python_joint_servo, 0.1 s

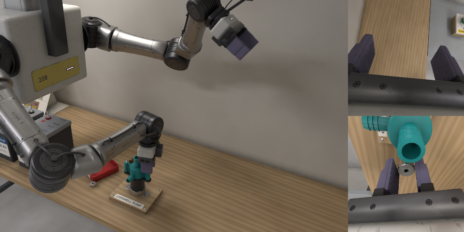R joints 58 15 -81 96 59 -93 61, 451 12 155, 0 0 -100, -29 96 0, 28. L joints 79 16 -41 86 27 -95 38, 699 129 593, 82 0 -57, 0 -100 0, 94. Torso joints 463. Base. Camera 865 -691 808, -37 80 -48, 89 44 5
right.servo_j([1.005, 0.259, -1.407, 1.672, 1.030, -1.624, 1.061])
right.gripper.move(0.028)
left.servo_j([1.379, 0.282, -0.718, 1.506, 0.479, -1.650, 0.662])
left.gripper.move(0.094)
torso.move(0.463)
base.move(0.000, 0.000, 0.000)

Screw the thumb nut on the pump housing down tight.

right.servo_j([1.059, 0.263, -1.474, 1.670, 1.078, -1.576, 0.611])
